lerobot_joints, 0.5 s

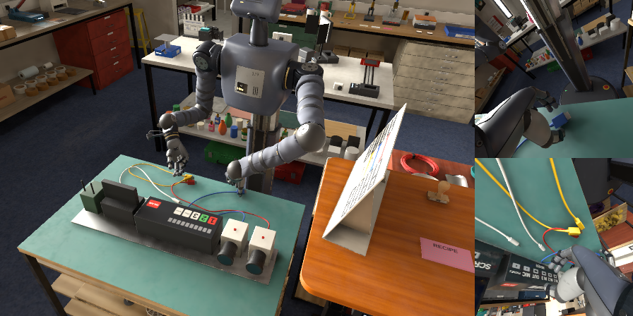R joints -15 12 6 125 51 -74 168, 444 -171 122, 87 49 -11, -30 34 -89, 29, tips 15 25 125, 24 69 125, 6 69 125, -10 40 66, -21 39 60. L joints 81 22 -128 98 -58 48 85, 314 71 19, -4 6 -100, 84 54 0, 42, tips 15 -18 124, 23 -75 126, 6 -75 125, -9 -40 66, -21 -39 60. Torso joints 790. Base. Camera 1264 497 979, -72 -34 -60, -45 89 4
{"right_j1.pos": -15.5, "right_j2.pos": 12.1, "right_j3.pos": 6.1, "right_j4.pos": 125.3, "right_j5.pos": 50.7, "right_j6.pos": -73.5, "right_j7.pos": 168.4, "right_grip.pos": 30, "right_thumb_x.pos": 14.9, "right_thumb_y.pos": 24.9, "right_thumb_z.pos": 124.6, "right_index_x.pos": 23.7, "right_index_y.pos": 68.6, "right_index_z.pos": 125.1, "right_middle_x.pos": 6.0, "right_middle_y.pos": 68.7, "right_middle_z.pos": 125.3, "right_ring_x.pos": -9.7, "right_ring_y.pos": 40.3, "right_ring_z.pos": 65.9, "right_little_x.pos": -21.3, "right_little_y.pos": 39.4, "right_little_z.pos": 59.8, "left_j1.pos": 81.5, "left_j2.pos": 22.4, "left_j3.pos": -128.1, "left_j4.pos": 98.3, "left_j5.pos": -57.8, "left_j6.pos": 47.6, "left_j7.pos": 85.1, "left_grip.pos": 44, "left_thumb_x.pos": 15.0, "left_thumb_y.pos": -18.2, "left_thumb_z.pos": 124.4, "left_index_x.pos": 23.5, "left_index_y.pos": -75.2, "left_index_z.pos": 125.6, "left_middle_x.pos": 6.2, "left_middle_y.pos": -75.1, "left_middle_z.pos": 125.3, "left_ring_x.pos": -9.5, "left_ring_y.pos": -40.1, "left_ring_z.pos": 66.0, "left_little_x.pos": -21.2, "left_little_y.pos": -38.9, "left_little_z.pos": 59.6, "t1.pos": 790.2, "forward.pos": 0.0, "left.pos": 0.0, "turn_left.pos": 0.0}

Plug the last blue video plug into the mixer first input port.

{"right_j1.pos": -15.3, "right_j2.pos": 12.2, "right_j3.pos": 5.7, "right_j4.pos": 125.1, "right_j5.pos": 51.0, "right_j6.pos": -73.2, "right_j7.pos": 167.7, "right_grip.pos": 30, "right_thumb_x.pos": 15.0, "right_thumb_y.pos": 24.8, "right_thumb_z.pos": 124.5, "right_index_x.pos": 23.5, "right_index_y.pos": 69.1, "right_index_z.pos": 125.3, "right_middle_x.pos": 6.0, "right_middle_y.pos": 68.6, "right_middle_z.pos": 125.3, "right_ring_x.pos": -9.8, "right_ring_y.pos": 40.2, "right_ring_z.pos": 66.0, "right_little_x.pos": -21.1, "right_little_y.pos": 39.5, "right_little_z.pos": 59.9, "left_j1.pos": 80.9, "left_j2.pos": 22.2, "left_j3.pos": -128.4, "left_j4.pos": 97.5, "left_j5.pos": -57.8, "left_j6.pos": 47.3, "left_j7.pos": 84.5, "left_grip.pos": 35, "left_thumb_x.pos": 15.0, "left_thumb_y.pos": -23.7, "left_thumb_z.pos": 124.4, "left_index_x.pos": 23.5, "left_index_y.pos": -69.7, "left_index_z.pos": 125.6, "left_middle_x.pos": 6.3, "left_middle_y.pos": -71.1, "left_middle_z.pos": 125.7, "left_ring_x.pos": -9.5, "left_ring_y.pos": -40.1, "left_ring_z.pos": 66.1, "left_little_x.pos": -21.0, "left_little_y.pos": -38.9, "left_little_z.pos": 60.0, "t1.pos": 790.1, "forward.pos": 0.0, "left.pos": 0.0, "turn_left.pos": 0.0}
